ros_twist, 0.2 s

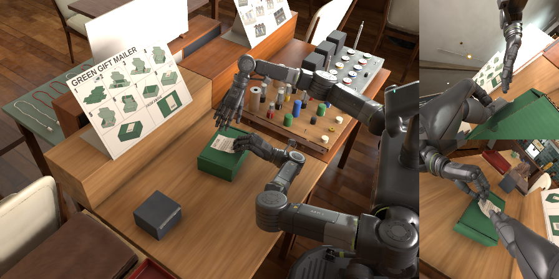R 644 -252 890, -2 -14 -99, 19 97 -14, 29, tips 55 104 74, 27 143 97, 5 153 102, -17 145 98, -40 123 85. L 589 -111 881, 88 0 -47, -47 0 -88, 0, tips 14 -42 123, 19 -52 126, 4 -52 125, -12 -48 121, -27 -49 109. Base. Camera 327 819 1858, 27 -66 -70, -92 -38 0

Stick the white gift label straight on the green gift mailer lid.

right_twist: {linear: {x: -0.001, y: 0.085, z: -0.092}, angular: {x: 0.00, y: 0.00, z: 0.00}}
right_gripper: {position: 0.029}
right_thumb: {thumb_x: 0.000, thumb_y: 0.000, thumb_z: 0.000}
right_index: {index_x: 0.000, index_y: 0.000, index_z: 0.000}
right_middle: {middle_x: 0.000, middle_y: 0.000, middle_z: 0.000}
right_ring: {ring_x: 0.000, ring_y: 0.000, ring_z: 0.000}
right_little: {little_x: 0.000, little_y: 0.000, little_z: 0.000}
left_twist: {linear: {x: 0.000, y: 0.000, z: 0.000}, angular: {x: 0.00, y: 0.00, z: 0.00}}
left_gripper: {position: 0.000}
left_thumb: {thumb_x: 0.000, thumb_y: 0.000, thumb_z: 0.000}
left_index: {index_x: 0.000, index_y: 0.000, index_z: 0.000}
left_middle: {middle_x: 0.000, middle_y: 0.000, middle_z: 0.000}
left_ring: {ring_x: 0.000, ring_y: 0.000, ring_z: 0.000}
left_little: {little_x: 0.000, little_y: 0.000, little_z: 0.000}
cmd_vel: {linear: {x: 0.000, y: 0.000}, angular: {z: 0.00}}
